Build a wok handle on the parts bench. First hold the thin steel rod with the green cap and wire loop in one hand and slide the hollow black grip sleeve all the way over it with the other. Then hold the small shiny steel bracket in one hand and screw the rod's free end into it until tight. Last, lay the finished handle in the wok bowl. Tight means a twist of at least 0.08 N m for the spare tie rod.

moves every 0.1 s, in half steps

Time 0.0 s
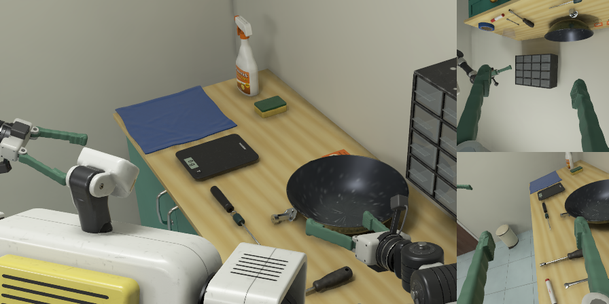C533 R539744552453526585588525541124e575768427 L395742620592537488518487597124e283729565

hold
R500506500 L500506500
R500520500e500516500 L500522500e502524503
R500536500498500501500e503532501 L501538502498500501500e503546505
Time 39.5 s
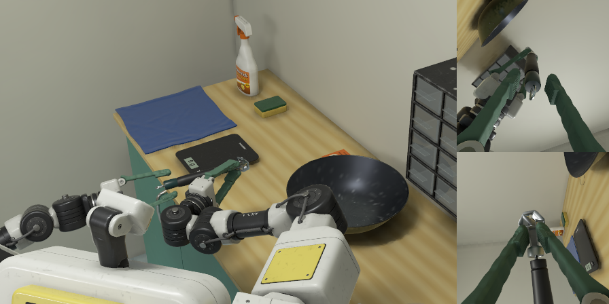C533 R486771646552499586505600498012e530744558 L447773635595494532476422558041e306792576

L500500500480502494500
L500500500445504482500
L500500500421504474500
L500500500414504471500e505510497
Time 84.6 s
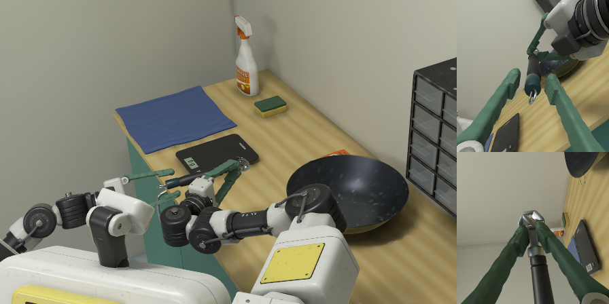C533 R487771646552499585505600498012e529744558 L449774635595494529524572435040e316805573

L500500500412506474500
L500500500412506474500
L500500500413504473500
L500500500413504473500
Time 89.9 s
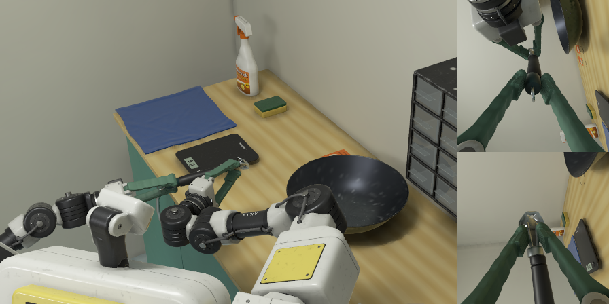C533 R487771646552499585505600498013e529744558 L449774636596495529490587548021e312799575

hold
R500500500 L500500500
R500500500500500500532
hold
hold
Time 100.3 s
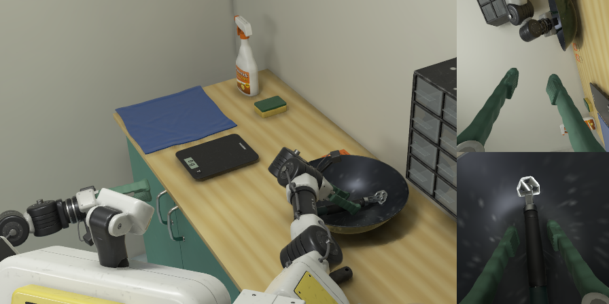C533 R562817660566570525536499407045e526769556 L432775631596494528491586549046e296792565

hold
R496488498
R487468494
R479450492
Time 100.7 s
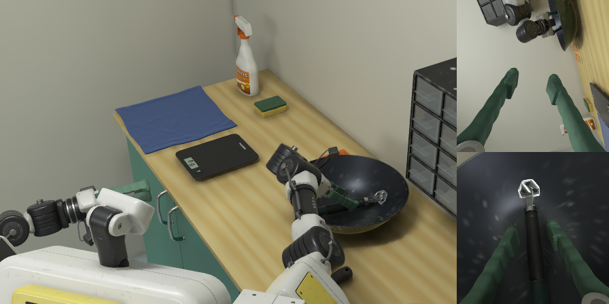C533 R560812659566570526536500407045e527769555 L432775631596494528491586549046e296792565

R472434489
R469424488
R468422489
R467422488
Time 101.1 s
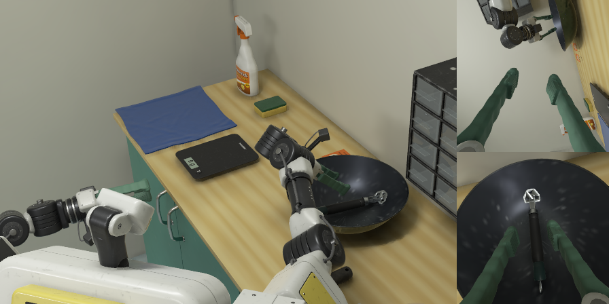C533 R554798657566570526537500407045e528768556 L432775631596494528491586549046e296792565

R467424488
R472430489
R478442490
R485464495
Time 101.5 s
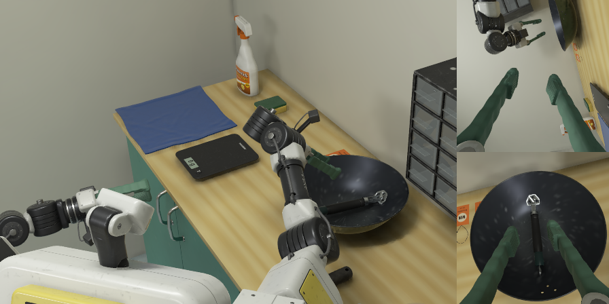C533 R548781654566570526537500407045e525764557 L432775631596494528491586549046e296792565

R495484499
hold
hold
hold
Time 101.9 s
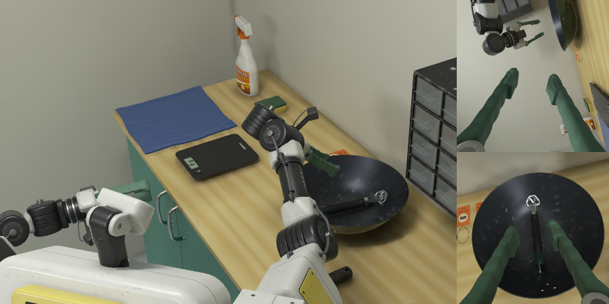C533 R547780654566570525536499407045e525763558 L432775631596494528491586549046e296792565

hold
hold
hold
hold
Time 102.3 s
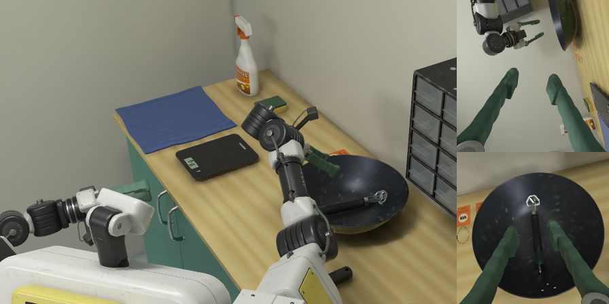C533 R547780654566570525536499407045e525763558 L432775631596494528491586549046e296792565

done
